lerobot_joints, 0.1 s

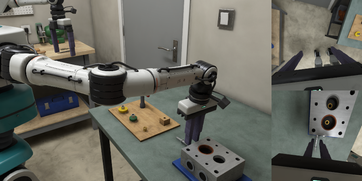R joints 74 82 -80 62 96 -85 92, 393 -644 47, 3 9 -100, -92 39 0, 24. L joints 124 27 -103 96 120 -90 65, 429 101 254, 0 0 -100, 0 -100 0, 128. Torso joints 372. Camera -224 -902 535, 70 58 -41, 62 -78 -3
{"right_j1.pos": 74.5, "right_j2.pos": 82.1, "right_j3.pos": -79.6, "right_j4.pos": 62.3, "right_j5.pos": 95.8, "right_j6.pos": -84.6, "right_j7.pos": 92.2, "right_grip.pos": 19, "left_j1.pos": 124.1, "left_j2.pos": 27.4, "left_j3.pos": -103.4, "left_j4.pos": 96.2, "left_j5.pos": 120.0, "left_j6.pos": -90.2, "left_j7.pos": 65.3, "left_grip.pos": 100, "t1.pos": 371.7}

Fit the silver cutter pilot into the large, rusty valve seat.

{"right_j1.pos": 77.2, "right_j2.pos": 81.2, "right_j3.pos": -86.0, "right_j4.pos": 61.1, "right_j5.pos": 97.9, "right_j6.pos": -81.6, "right_j7.pos": 91.5, "right_grip.pos": 19, "left_j1.pos": 124.1, "left_j2.pos": 27.5, "left_j3.pos": -103.4, "left_j4.pos": 96.3, "left_j5.pos": 120.0, "left_j6.pos": -90.2, "left_j7.pos": 65.4, "left_grip.pos": 100, "t1.pos": 372.4}
